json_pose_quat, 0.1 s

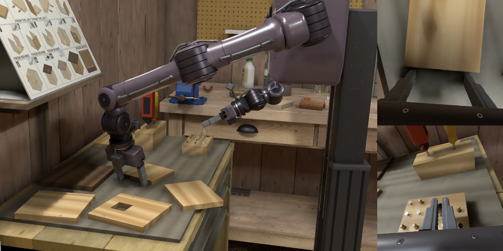R 334 -323 104, 88 7 -46, -4 -97 -22, 6. L 545 84 27, -17 -30 -94, -88 48 0, 80. Base. Camera 293 1545 595, 5 -96 -26, -100 -6 2
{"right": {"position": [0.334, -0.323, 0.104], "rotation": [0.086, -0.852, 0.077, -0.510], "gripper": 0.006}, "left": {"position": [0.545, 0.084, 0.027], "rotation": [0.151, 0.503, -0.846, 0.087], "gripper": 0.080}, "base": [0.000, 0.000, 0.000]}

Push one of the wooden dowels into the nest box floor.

{"right": {"position": [0.350, -0.306, 0.106], "rotation": [0.144, -0.874, 0.147, -0.440], "gripper": 0.000}}
